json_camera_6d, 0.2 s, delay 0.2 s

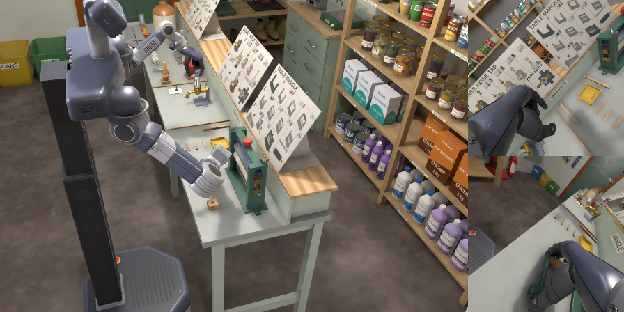R -120 101 1880, -2 79 61, -44 -55 71, 95, tips 15 -11 123, 21 97 126, 4 101 125, -13 107 120, -28 98 106. L -183 -384 2008, -2 80 60, -100 0 -4, 19, tips 16 -24 125, 14 -72 125, 6 -43 74, -10 -41 66, -21 -39 60. Base. Camera 1243, 2 -79 -61
{"right": {"position": [-0.120, 0.101, 1.880], "rotation": [-0.896, 0.255, -0.362, -0.443, -0.551, 0.707], "gripper": 0.095, "thumb": [0.015, -0.011, 0.123], "index": [0.021, 0.097, 0.126], "middle": [0.004, 0.101, 0.125], "ring": [-0.013, 0.107, 0.120], "little": [-0.028, 0.098, 0.106]}, "left": {"position": [-0.183, -0.384, 2.008], "rotation": [0.035, 0.604, -0.796, -0.999, 0.003, -0.042], "gripper": 0.019, "thumb": [0.016, -0.024, 0.125], "index": [0.014, -0.072, 0.125], "middle": [0.006, -0.043, 0.074], "ring": [-0.010, -0.041, 0.066], "little": [-0.021, -0.039, 0.060]}, "base": [0.000, 0.000, 0.000]}

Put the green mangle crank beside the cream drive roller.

{"right": {"position": [-0.119, 0.101, 1.880], "rotation": [-0.897, 0.255, -0.362, -0.442, -0.552, 0.707], "gripper": 0.077, "thumb": [0.015, 0.028, 0.127], "index": [0.020, 0.078, 0.127], "middle": [0.004, 0.089, 0.126], "ring": [-0.013, 0.098, 0.122], "little": [-0.028, 0.095, 0.107]}, "left": {"position": [-0.183, -0.384, 2.008], "rotation": [0.035, 0.604, -0.796, -0.999, 0.003, -0.042], "gripper": 0.019, "thumb": [0.016, -0.024, 0.125], "index": [0.013, -0.071, 0.125], "middle": [0.006, -0.044, 0.075], "ring": [-0.010, -0.041, 0.066], "little": [-0.022, -0.040, 0.059]}, "base": [0.000, 0.000, 0.000]}
